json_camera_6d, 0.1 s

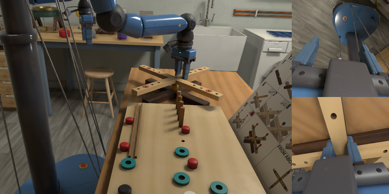R 155 -92 1063, -3 91 42, 66 33 -67, 31. L -293 -285 1218, -3 91 42, 39 40 -83, 94. Base. Camera 438, 3 -91 -42
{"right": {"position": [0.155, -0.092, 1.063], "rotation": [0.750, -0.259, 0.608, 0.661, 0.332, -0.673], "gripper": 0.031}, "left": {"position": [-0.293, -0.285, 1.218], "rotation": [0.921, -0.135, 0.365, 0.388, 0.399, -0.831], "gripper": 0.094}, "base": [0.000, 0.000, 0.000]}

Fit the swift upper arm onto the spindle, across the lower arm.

{"right": {"position": [0.155, -0.089, 1.064], "rotation": [0.750, -0.255, 0.610, 0.661, 0.331, -0.674], "gripper": 0.000}, "left": {"position": [-0.293, -0.285, 1.218], "rotation": [0.921, -0.135, 0.365, 0.388, 0.398, -0.831], "gripper": 0.094}, "base": [0.000, 0.000, 0.000]}
